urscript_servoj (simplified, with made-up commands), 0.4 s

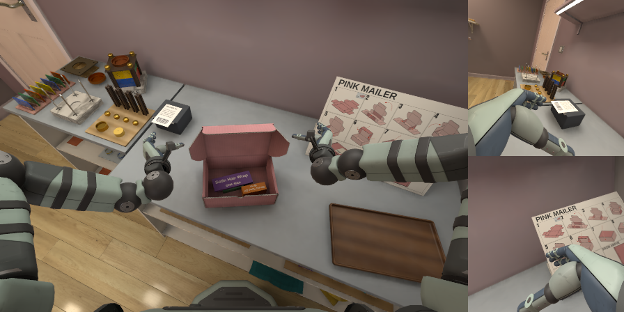R joints 107 41 34 112 7 68 34, 600 -237 184, 80 41 -43, 46 -89 -1, 81, tips 13 -10 103, 18 89 104, 4 90 106, -11 90 102. L joints 92 42 40 118 -48 85 -20, 561 208 184, 84 -34 -42, -37 -93 -1, 81, tips 13 11 103, 18 -89 104, 3 -90 105, -10 -90 103. Torso joints 767. Base. Head 0 54. Camera 127 0 710, 58 0 -81, 0 -100 0
right: servoj([1.8755, 0.7193, 0.6006, 1.9542, 0.1252, 1.1782, 0.5939])
right: rq_move(0)
right: set_thumb([0.013, -0.010, 0.103])
right: set_index([0.018, 0.089, 0.104])
right: set_middle([0.004, 0.090, 0.106])
right: set_ring([-0.011, 0.090, 0.102])
left: servoj([1.5983, 0.7413, 0.7049, 2.0565, -0.8301, 1.4811, -0.3435])
left: rq_move(0)
left: set_thumb([0.013, 0.011, 0.103])
left: set_index([0.018, -0.089, 0.104])
left: set_middle([0.003, -0.090, 0.105])
left: set_ring([-0.010, -0.090, 0.103])
set_torso([0.767])
set_base([0.000, 0.000, 0.0000])
set_head([-0.0001, 0.9491])

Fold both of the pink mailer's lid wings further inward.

right: servoj([1.8626, 0.7263, 0.6291, 1.9841, 0.1531, 1.2118, 0.5993])
right: set_thumb([0.013, -0.011, 0.104])
right: set_index([0.018, 0.090, 0.104])
right: set_ring([-0.011, 0.090, 0.103])
left: servoj([1.6093, 0.7079, 0.6967, 2.0641, -0.8301, 1.5167, -0.3284])
left: set_thumb([0.013, 0.010, 0.103])
left: set_middle([0.004, -0.089, 0.105])
set_base([0.000, 0.000, 0.0005])
